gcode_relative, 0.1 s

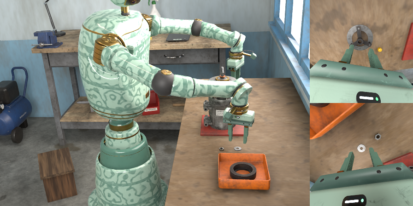R 602 -274 48, -2 -1 -100, -98 17 2, 46. L 556 221 107, 0 -1 -100, -31 -95 1, 44. Base. Camera 680 -1615 797, -27 88 -40, 96 26 -7

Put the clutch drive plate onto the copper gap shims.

T2 G91 G1 X0.3 Y1.0 Z-12.1
